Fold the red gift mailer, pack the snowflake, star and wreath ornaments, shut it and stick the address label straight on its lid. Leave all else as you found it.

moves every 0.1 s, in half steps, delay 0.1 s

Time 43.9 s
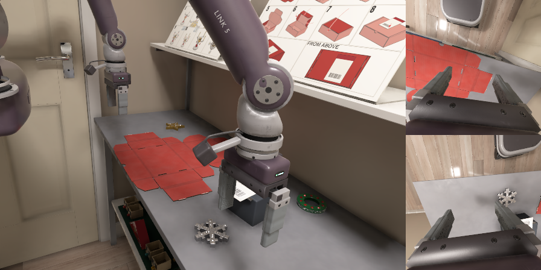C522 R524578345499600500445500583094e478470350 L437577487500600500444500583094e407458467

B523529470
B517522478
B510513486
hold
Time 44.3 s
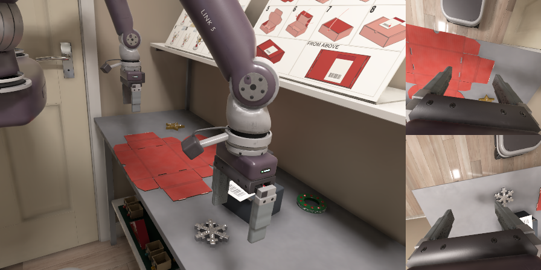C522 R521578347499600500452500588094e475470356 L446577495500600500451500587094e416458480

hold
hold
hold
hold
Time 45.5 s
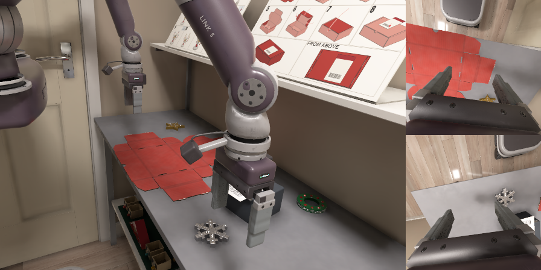C522 R521582347499600500452499588094e475474357 L446581495500600500451500587094e417462481

R497548501e503548499 L499550502e505550503
R497546501e503548499 L497548501e505548503
R497540501e500544500 L497542501e502544501
R497538501e500542500 L497538501e500540500
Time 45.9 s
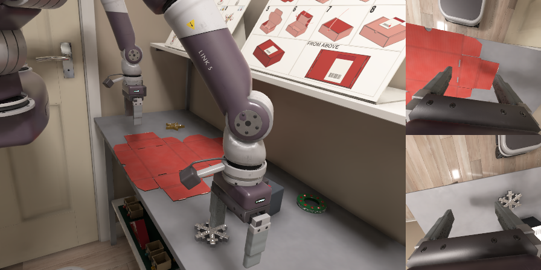C522 R521592347499600500452499588094e476484357 L446591495500600500451500587094e418472481

R496538500e500542500 L497538501e500542500
R497538501e500542500 L497538501e500542500
R497534501e500540500 L499536502e498540499
R497528501e497534501 L497530501e495534497
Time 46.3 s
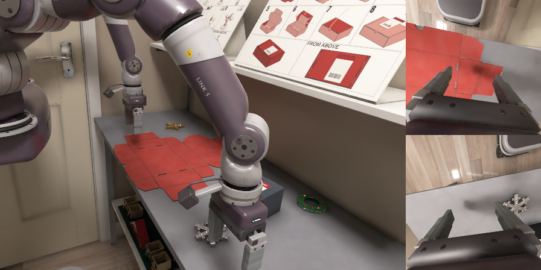C522 R521601347499600500452499588094e476493357 L446600495500600500451500587094e417480481

R497514501e497522501 L498516499e495522497
hold
L497498501
hold
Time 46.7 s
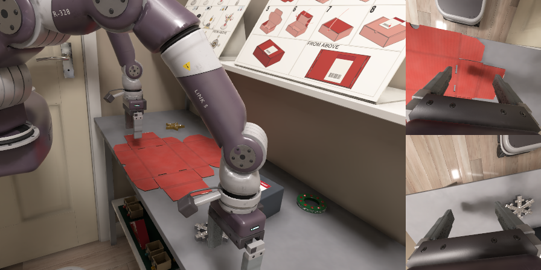C522 R521602347499600500452499588094e475495357 L446601495500600500451500587094e416483481

hold
hold
E501510
E502528
E503544
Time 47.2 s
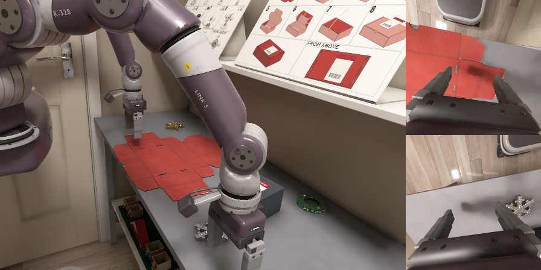C522 R521603347499600500452499588094e475495357 L446602495500600500451500587094e416483481

E503543
hold
hold
hold
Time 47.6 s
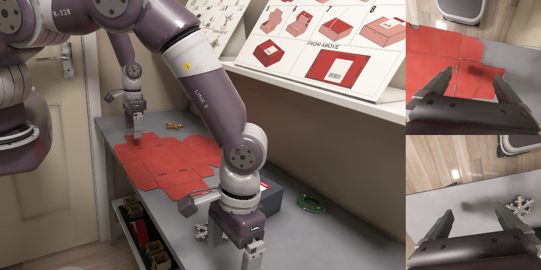C522 R521603347499600500452499588094e475495357 L446602495500600500451500587094e416483481

hold
hold
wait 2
R486496550501500498460 L510498515502500497460
R475496598503500495460 L522498531503500495460
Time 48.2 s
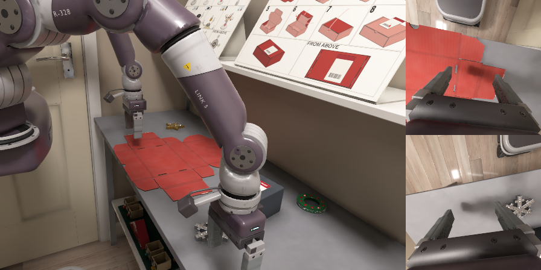C522 R521603347500600500452499588094e475494359 L446602495501600501451500587094e416483481

R470494620501500494460 L526500540504500493460
R469494622503500495460 L526500540504500493460
R467494621505498496460 L527496538504500493460
R466496618505498496477 L526496535504500493480
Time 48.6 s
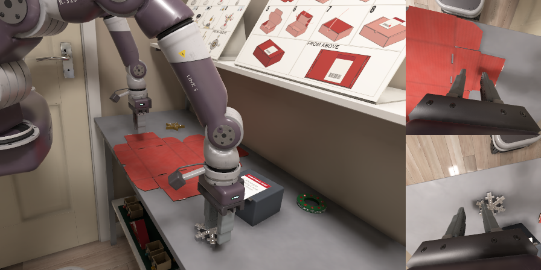C522 R515602369503600501452501588023e472489370 L452602502504600503451500587020e417485484

R468496619506500494500 L526498535504500493500
R468496619506500494500 L527500533504500493500
R468494619505500496500 L530500533503500495500
R468496619505500496500 L531500531502500497500
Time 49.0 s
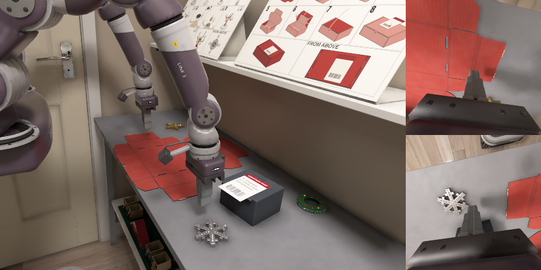C522 R508602397508600504452501588000e467486388 L459601511510599505451500587000e419488488

R471496621505498496500 L530502528
R480496619505498496500 L530504524
R512502610 L529506518
R545508596502500501500 L524506514500500500500
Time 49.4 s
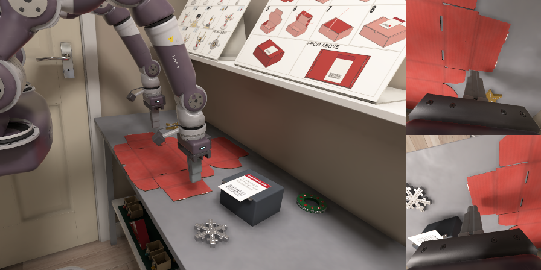C522 R504601422511599505451501587000e464488402 L465602517510599506451500587000e421493490

R563510572501500503500 L523504513499500502500
R563508547501500503500 L517502510
R540504522 L510500503
hold
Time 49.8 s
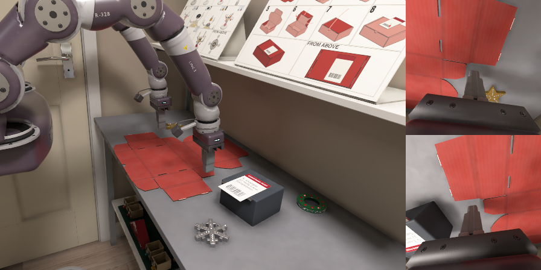C522 R516604436509600505451500587000e469498408 L470604519509599505451500587000e423496491

hold
hold
hold
hold
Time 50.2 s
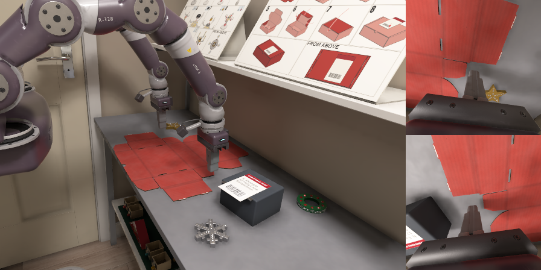C522 R516603436509599505451500587000e469498408 L470604519509599505451500587000e423496491

R503520506495500509500 L506520501495500509500
R506540510490500517500 L511540501490500517500
R507546508492500514500 L511546501492500514500
R503536504497500505500 L504536500497500505500
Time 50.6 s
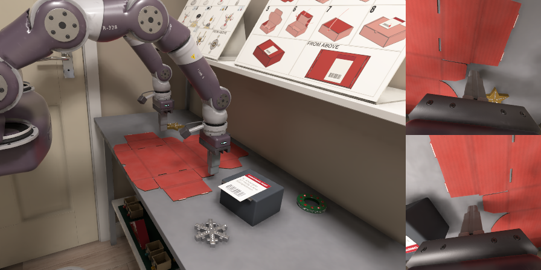C522 R518609438501600501451500587000e473507411 L472609519501600501451500587000e428506493

R497524498 L499522497
R495516497 L497514498500500500500
R498512499 L498512499
R498514499 L497514498
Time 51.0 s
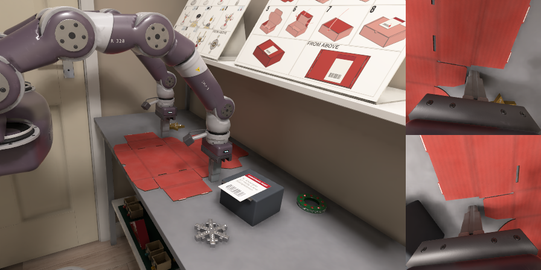C522 R518613438501600500451500587000e474510411 L472613519500600500451500587000e428508494

hold
R498516499 L497516498
hold
hold
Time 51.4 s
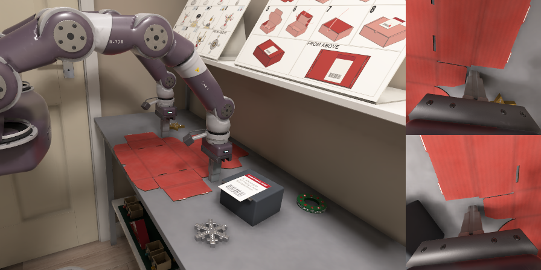C522 R518613438500600500451500587000e474511411 L472613519501600500451500587000e429509494

R498508499 L497508498
R498502499 L497502496
R494500506 L500502491
R490502513 L504502484
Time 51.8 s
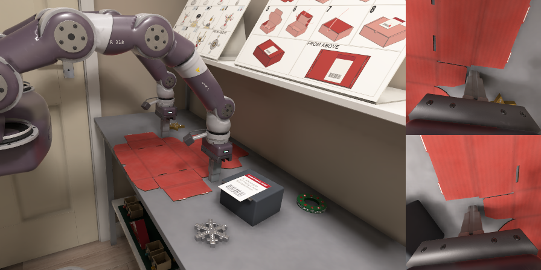C522 R518613438500600500451500587000e474510411 L472613519500600500451500587000e429509494

R489502517 L507504479
R485502515 L506504476
R472502501 L485504473
R458504488 L466504470
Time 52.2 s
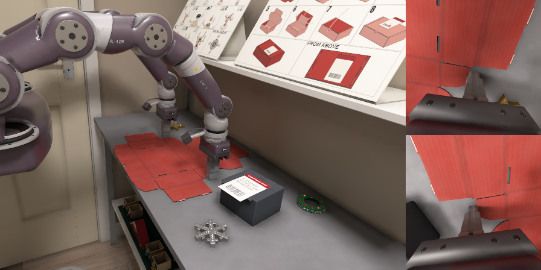C522 R516613440501600500451500587000e473510413 L474613517500600501451499587000e429508492

R460506489 L470506472
L484508480
R485508503
hold
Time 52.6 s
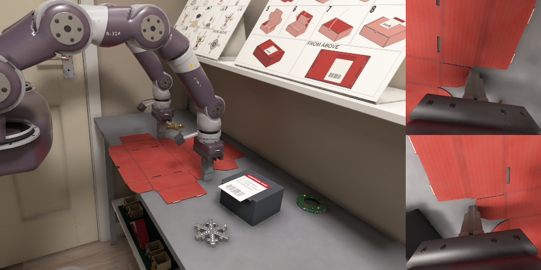C522 R512613438502600499451501587000e471506412 L469613514500600502451499587000e428505491

hold
R489504503 L499506490
R492500502 L499502493
R492494502 L501494494
R494484503501500503500 L499484493
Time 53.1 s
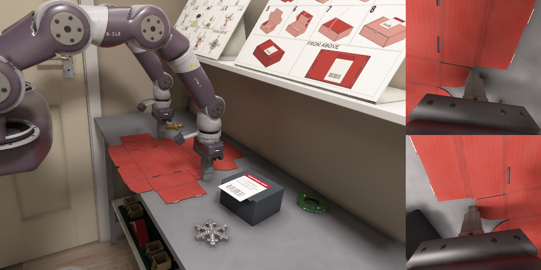C522 R512613438501600499451501587000e471506412 L469613514500600501451499587000e428505491

R493474508 L503476490
R492472510 L504472489
R491474511 L505472487
R491480511 L505478487
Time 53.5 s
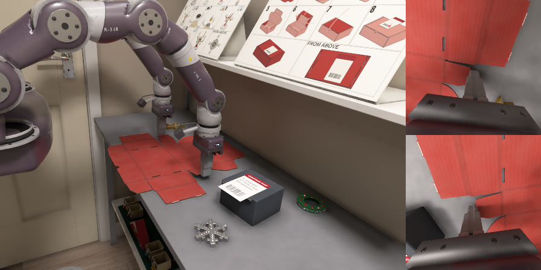C522 R511609438501600499451502587000e470503412 L469609513499600501451499587000e427502490

R499504497 L498504499
R506528485 L492530514
R506536490 L494536510
R499526497 L497524501
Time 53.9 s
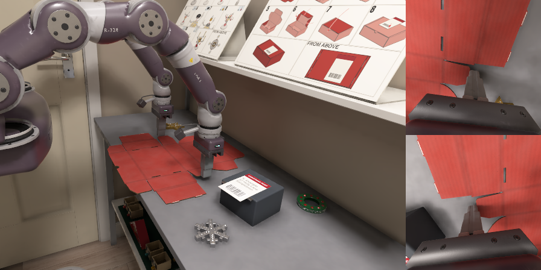C522 R512612437500600499451501587000e471505412 L469612515499600500451500587000e427504491

R494510503501500498500 L500508491501500498500
R492494510503500495500 L502496488502500497500
R491480511507500492500 L504482489505500491500
R490470513509500489500 L506472485505502487500
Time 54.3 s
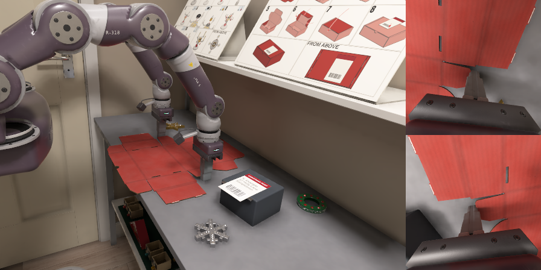C522 R512612438502600500452501588000e471505412 L469613514501600501451499587000e428504491

R488466518508500486500 L509466480506502485500
R485468524508498486500 L511468476506500485500
R482472529509498489500 L512472470507500488500
R480476532507500492500 L515476465505502491500
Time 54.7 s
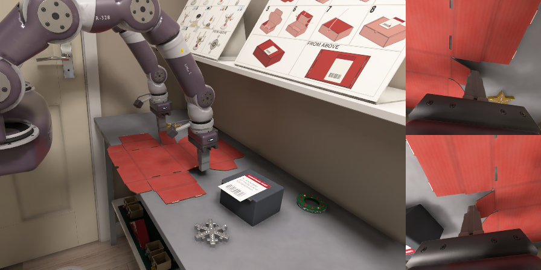C522 R509604442514599507452501588000e464496412 L472604510513599508451500587000e424494485

R478486536 L517484461
R477492537 L521490462499500497500
R479494538505498503500 L521494462495502497500
R477498537510496506500 L519498462490502494500
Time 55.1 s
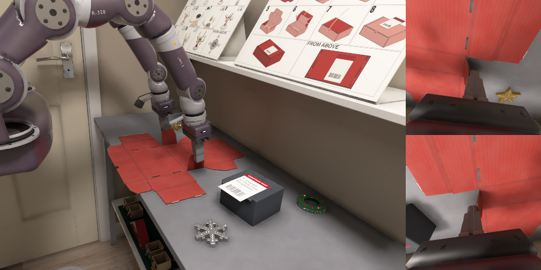C522 R505602450515598509452499588000e461494415 L476602502516598507452501588000e425493480

R478506536516496509500 L517506461484502491500
R480514532519496511500 L518516464481504489500
R482522529523496513500 L515522469477506487500
R484528525525496512500 L515526474476504486500
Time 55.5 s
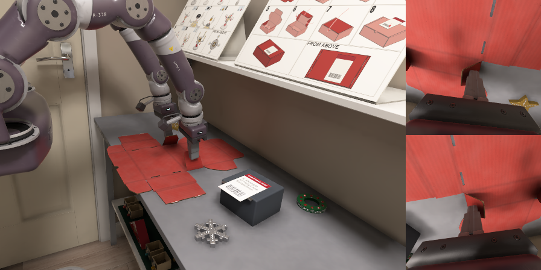C522 R501605457508598520450487586000e461496416 L480605495521598496454514588000e426494480

R489530519524496511500 L511530481477504487500
R492530514518496508500 L508530486482504488500
R496518507510498506500 L504518493
R498502499503500502500 L499502497
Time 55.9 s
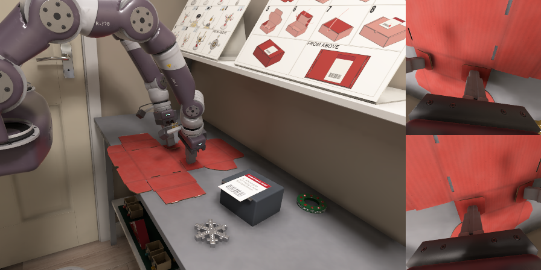C522 R499611461501594534449471581000e464503415 L482611491529594482458530586000e427501484

R503478490491502495500 L493480505509498505500
R508456482481504489500 L489456517519496511500
R515444469476504486500 L482444529526496515500
R516446454472504484500 L470448538527494517500
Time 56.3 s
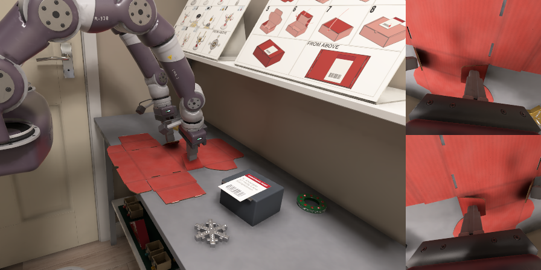C522 R501604457506597524449482585000e462496415 L480604495524597493455517588000e426494482

R501454428472506489500 L438456541523494517500
R480466404475504495500 L407466535517496519500
R452490398481502501500 L388488513509498517500
R432514408487502507500 L384512490501500514500
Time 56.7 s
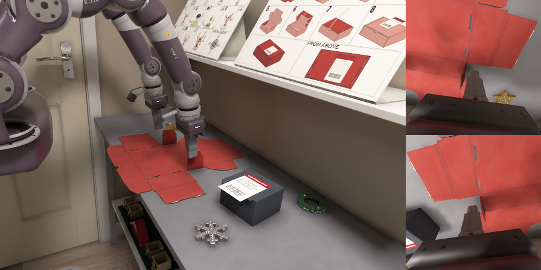C522 R497598440511599507451499587000e458486410 L463598501512599505451502587000e419484481

R423528412492502510500 L384528482498500512500
R421532415492500510500 L387532481496500511500
R423532421492500510500 L391530478494500510500
R429530426494500510500 L398528478494500510500
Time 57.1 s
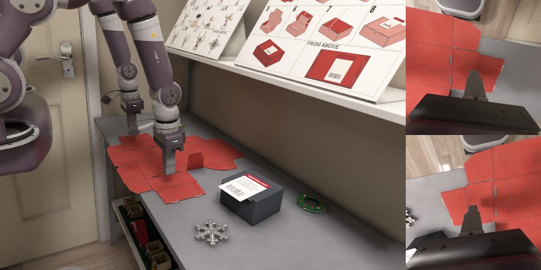C522 R483603424506600503451500587000e456483406 L442603497505600502452501587000e415482482

R446530445495500509500 L423530482497500510500
R465532464 L451532489499500506500
R480532482498500503500 L476530494
R491526495 L491526495499500502500
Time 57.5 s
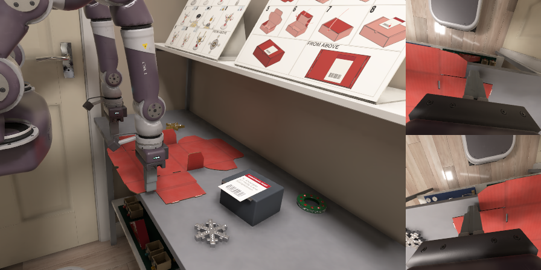C522 R473611413500600500451500587000e458487404 L428611494500600500452500587000e414486486

R497518501 L497518496
R498512499 L498512499
R498506499 L498506499
hold
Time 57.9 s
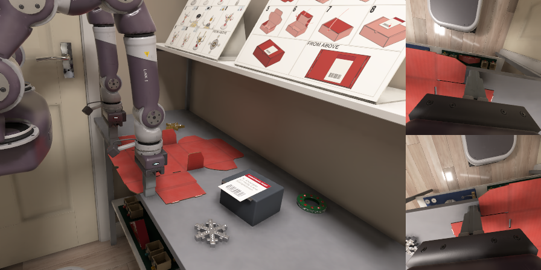C522 R473614414500600500451500587000e459489405 L428614494500600500452500587000e415488486

hold
R498502499 L498502499
L499500497
R493500501 L499500490
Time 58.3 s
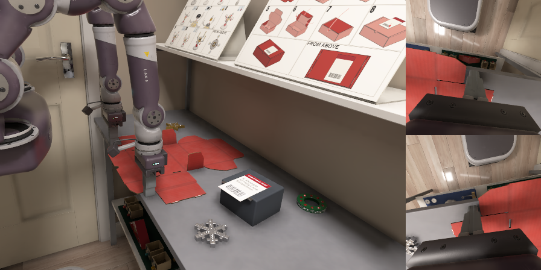C522 R473614414500600500451500587000e459489405 L428614494500600500452500587000e415488486

R489500503 L498500483
R489502508 L501500482
R490500510 L506500485
R499498497 L500500500500500500510
